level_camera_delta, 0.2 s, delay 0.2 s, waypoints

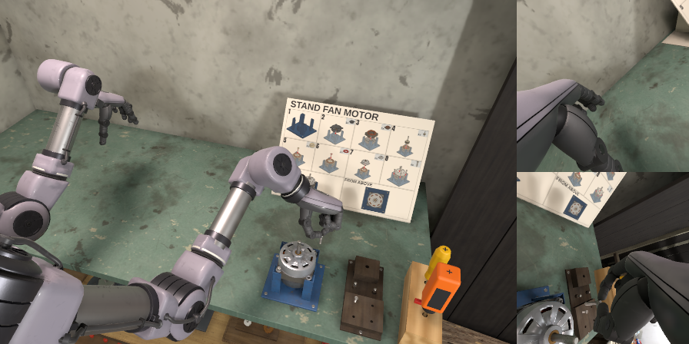R 159 647 547, 16 91 -39, 93 -1 37, 0, tips 15 36 109, 21 53 110, 5 45 64, -12 42 57, -28 39 52. L -374 574 857, 0 100 0, -44 0 -90, 96, tips 15 12 123, 26 -105 124, 5 -106 125, -16 -106 122, -40 -102 103. Base. Camera 810, 1 64 77, 100 -2 0

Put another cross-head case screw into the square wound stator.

R428522530499514501501t501506497i500495497m500500500r500500500l500499501 L500500500500500500500 B501500500
